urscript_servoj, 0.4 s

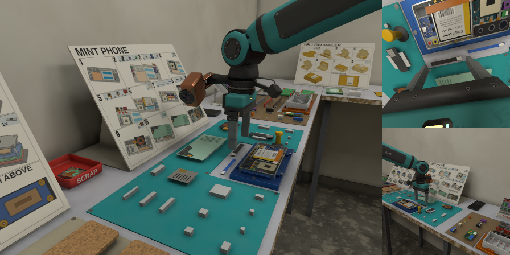R joints 21 0 113 0 67 -21, 592 -209 35, -1 0 -100, 1 100 0, 91. Camera 406 419 275, 44 -84 -31, -89 -46 0
servoj([0.3742, 0.0022, 1.9683, -0.0023, 1.1757, -0.3654])
rq_move(44)

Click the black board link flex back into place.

servoj([0.3750, 0.0092, 1.9768, -0.0019, 1.1551, -0.3667])
